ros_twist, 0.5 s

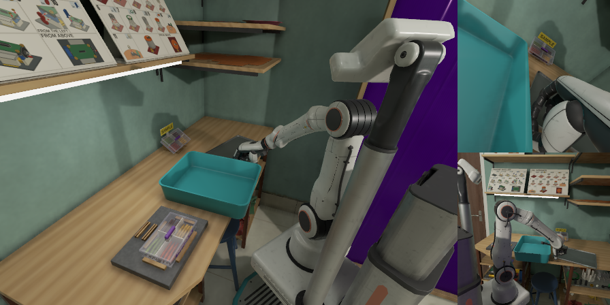R 556 -68 8, 15 6 -99, 94 30 16, 0, tips 25 56 155, 29 75 156, 9 61 100, -14 57 89, -30 56 81. Base. Camera -177 585 652, 69 -52 -49, -58 -81 4

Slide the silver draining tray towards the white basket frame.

twist: {linear: {x: 0.056, y: -0.025, z: 0.000}, angular: {x: 0.00, y: 0.00, z: -0.02}}
gripper: {position: 0.000}
thumb: {thumb_x: 0.000, thumb_y: 0.002, thumb_z: 0.000}
index: {index_x: 0.000, index_y: 0.000, index_z: 0.000}
middle: {middle_x: 0.000, middle_y: 0.000, middle_z: -0.014}
ring: {ring_x: -0.001, ring_y: 0.002, ring_z: -0.013}
little: {little_x: -0.002, little_y: 0.004, little_z: -0.010}
cmd_vel: {linear: {x: 0.000, y: 0.000}, angular: {z: 0.000}}
